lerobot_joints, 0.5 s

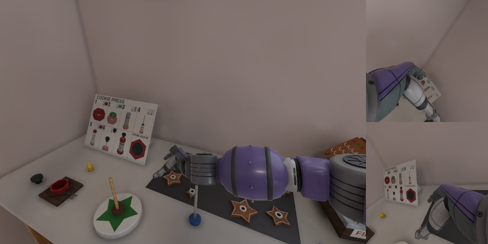R joints 98 37 -94 94 -161 41 -44, 649 -38 148, 35 69 -63, 89 -45 0, 54, tips 15 0 125, 15 94 126, 6 43 74, -10 40 66. L joints 105 57 -17 114 73 -92 100, 483 240 594, 52 -76 -40, -83 -56 0, 96, tips 15 12 123, 21 -106 124, 4 -106 125, -13 -107 122. Torso joints 452. Base. Camera 167 -18 549, 88 -18 -44, -20 -98 0
{"right_j1.pos": 98.4, "right_j2.pos": 37.5, "right_j3.pos": -94.1, "right_j4.pos": 94.2, "right_j5.pos": -160.6, "right_j6.pos": 40.6, "right_j7.pos": -43.6, "right_grip.pos": 56, "right_thumb_x.pos": 15.2, "right_thumb_y.pos": -0.4, "right_thumb_z.pos": 124.6, "right_index_x.pos": 14.7, "right_index_y.pos": 93.6, "right_index_z.pos": 125.5, "right_middle_x.pos": 6.4, "right_middle_y.pos": 43.5, "right_middle_z.pos": 74.3, "right_ring_x.pos": -9.9, "right_ring_y.pos": 40.3, "right_ring_z.pos": 65.7, "left_j1.pos": 105.4, "left_j2.pos": 57.4, "left_j3.pos": -17.0, "left_j4.pos": 113.6, "left_j5.pos": 72.6, "left_j6.pos": -91.7, "left_j7.pos": 100.4, "left_grip.pos": 100, "left_thumb_x.pos": 15.0, "left_thumb_y.pos": 12.0, "left_thumb_z.pos": 123.1, "left_index_x.pos": 21.1, "left_index_y.pos": -105.6, "left_index_z.pos": 124.2, "left_middle_x.pos": 3.9, "left_middle_y.pos": -106.2, "left_middle_z.pos": 125.3, "left_ring_x.pos": -12.6, "left_ring_y.pos": -106.9, "left_ring_z.pos": 121.5, "t1.pos": 452.3, "forward.pos": 0.0, "left.pos": 0.0, "turn_left.pos": 0.0}

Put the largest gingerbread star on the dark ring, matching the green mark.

{"right_j1.pos": 96.8, "right_j2.pos": 45.7, "right_j3.pos": -92.3, "right_j4.pos": 83.8, "right_j5.pos": -150.8, "right_j6.pos": 18.9, "right_j7.pos": -56.2, "right_grip.pos": 57, "right_thumb_x.pos": 15.4, "right_thumb_y.pos": -0.8, "right_thumb_z.pos": 124.6, "right_index_x.pos": 14.7, "right_index_y.pos": 93.8, "right_index_z.pos": 125.5, "right_middle_x.pos": 6.4, "right_middle_y.pos": 43.5, "right_middle_z.pos": 73.8, "right_ring_x.pos": -9.9, "right_ring_y.pos": 40.4, "right_ring_z.pos": 65.7, "left_j1.pos": 105.8, "left_j2.pos": 57.4, "left_j3.pos": -17.0, "left_j4.pos": 113.5, "left_j5.pos": 72.6, "left_j6.pos": -91.9, "left_j7.pos": 100.4, "left_grip.pos": 100, "left_thumb_x.pos": 15.0, "left_thumb_y.pos": 12.0, "left_thumb_z.pos": 123.1, "left_index_x.pos": 21.1, "left_index_y.pos": -105.6, "left_index_z.pos": 124.2, "left_middle_x.pos": 3.9, "left_middle_y.pos": -106.2, "left_middle_z.pos": 125.3, "left_ring_x.pos": -12.6, "left_ring_y.pos": -106.9, "left_ring_z.pos": 121.5, "t1.pos": 451.5, "forward.pos": -0.1, "left.pos": 0.1, "turn_left.pos": 0.0}
